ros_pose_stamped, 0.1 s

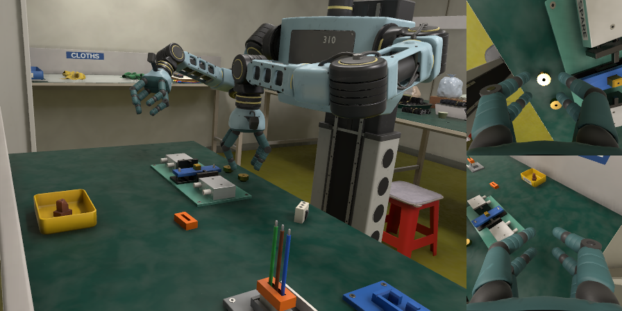R 406 -351 141, 65 48 -59, 59 -81 0, 24, tips 19 -20 131, 19 20 131, -19 21 131, -19 -20 131. L 306 -37 47, 0 1 -100, 85 -52 0, 40, tips 18 28 131, 19 -28 131, -19 -28 131, -19 28 131. Base. Camera 934 649 319, -63 -73 -27, -77 64 6
right_pose: {position: {x: 0.4063, y: -0.3515, z: 0.1410}, orientation: {x: -0.848, y: -0.277, z: -0.429, w: 0.142}}
right_gripper: {position: 0.0242}
right_thumb: {thumb_x: 0.0186, thumb_y: -0.0200, thumb_z: 0.1314}
right_index: {index_x: 0.0186, index_y: 0.0204, index_z: 0.1314}
right_middle: {middle_x: -0.0186, middle_y: 0.0206, middle_z: 0.1312}
right_ring: {ring_x: -0.0186, ring_y: -0.0204, ring_z: 0.1312}
left_pose: {position: {x: 0.3060, y: -0.0373, z: 0.0472}, orientation: {x: -0.873, y: -0.488, z: -0.001, w: 0.003}}
left_gripper: {position: 0.0401}
left_thumb: {thumb_x: 0.0184, thumb_y: 0.0281, thumb_z: 0.1311}
left_index: {index_x: 0.0186, index_y: -0.0282, index_z: 0.1308}
left_middle: {middle_x: -0.0186, middle_y: -0.0281, middle_z: 0.1308}
left_ring: {ring_x: -0.0186, ring_y: 0.0281, ring_z: 0.1307}
base: {forward: 0.0000, left: 0.0000, turn_left: 0.000}

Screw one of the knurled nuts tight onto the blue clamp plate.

right_pose: {position: {x: 0.4062, y: -0.3508, z: 0.1412}, orientation: {x: -0.848, y: -0.277, z: -0.429, w: 0.142}}
right_gripper: {position: 0.0244}
right_thumb: {thumb_x: 0.0186, thumb_y: -0.0202, thumb_z: 0.1314}
right_index: {index_x: 0.0186, index_y: 0.0201, index_z: 0.1315}
right_middle: {middle_x: -0.0186, middle_y: 0.0207, middle_z: 0.1315}
right_ring: {ring_x: -0.0186, ring_y: -0.0206, ring_z: 0.1316}
left_pose: {position: {x: 0.3055, y: -0.0375, z: 0.0438}, orientation: {x: -0.873, y: -0.488, z: -0.001, w: 0.003}}
left_gripper: {position: 0.0403}
left_index: {index_x: 0.0186, index_y: -0.0284, index_z: 0.1308}
left_middle: {middle_x: -0.0186, middle_y: -0.0286, middle_z: 0.1309}
left_ring: {ring_x: -0.0186, ring_y: 0.0284, ring_z: 0.1307}
base: {forward: 0.0001, left: 0.0001, turn_left: 0.000}
